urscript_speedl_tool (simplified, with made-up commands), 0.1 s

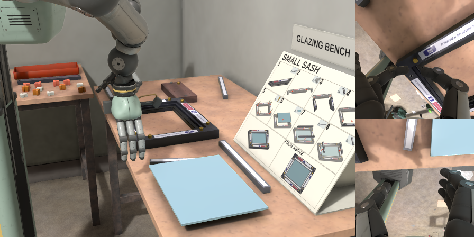R -140 468 1039, 0 100 0, 32 0 -95, 99, tips 0 -59 145, 23 58 147, 0 58 147, -23 58 147. L -203 473 1525, 0 100 1, 95 0 -31, 20, tips 0 20 129, 23 -102 129, 0 -18 130, -23 -103 129. Base. Camera 548, 0 35 94, 100 1 0

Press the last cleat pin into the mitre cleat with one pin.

right: speedl(in_tool([0.000, 0.000, 0.000, 0.00, 0.00, 0.00]), a=5)
right: rq_move(53)
right: set_thumb([0.000, 0.000, 0.000])
right: set_index([0.000, 0.000, 0.000])
right: set_middle([0.000, 0.000, 0.000])
right: set_ring([0.000, 0.000, 0.000])
left: speedl(in_tool([0.144, 0.047, -0.002, 0.00, 0.00, -0.16]), a=5)
left: rq_move(213)
left: set_thumb([0.000, 0.000, 0.000])
left: set_index([0.000, 0.000, 0.000])
left: set_middle([0.000, 0.000, 0.000])
left: set_ring([0.000, 0.000, 0.000])
set_base([0.000, 0.000, 0.00])
